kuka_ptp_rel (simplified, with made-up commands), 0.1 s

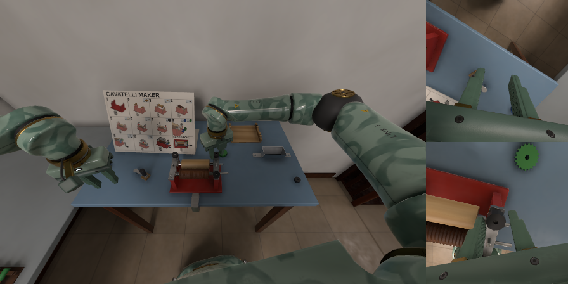R joints 90 25 -99 91 -125 94 23, 488 -97 123, 0 -1 -100, 29 -96 1, 34. L joints 121 57 -125 124 -111 83 -134, 397 260 198, 1 -1 -100, -14 99 -1, 36. Torso joints 336. Base. Camera 144 -15 590, 66 -13 -74, -19 -98 0

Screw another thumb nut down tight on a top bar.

R: PTP_REL {A1 1.03, A2 -0.03, A3 -1.43, A4 0.20, A5 1.60, A6 -1.61, A7 -11.25}
